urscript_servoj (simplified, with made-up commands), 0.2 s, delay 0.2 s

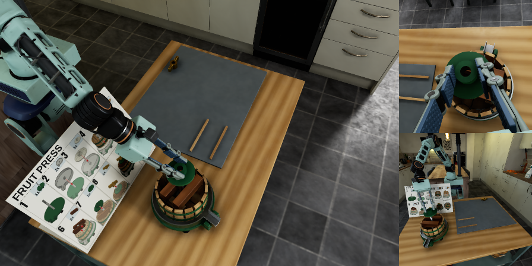R joints 32 38 15 86 32 30 115, 716 -158 1111, 60 19 -77, 30 -95 -1, 35. Torso joints 449. Base. Camera 948 -500 1867, -25 51 -82, 90 43 0
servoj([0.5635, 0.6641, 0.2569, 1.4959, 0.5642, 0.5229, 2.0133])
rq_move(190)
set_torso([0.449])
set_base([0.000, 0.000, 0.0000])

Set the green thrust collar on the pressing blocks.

servoj([0.5745, 0.6860, 0.2595, 1.4787, 0.5694, 0.5182, 1.9966])
rq_move(254)
set_base([0.000, 0.000, 0.0001])
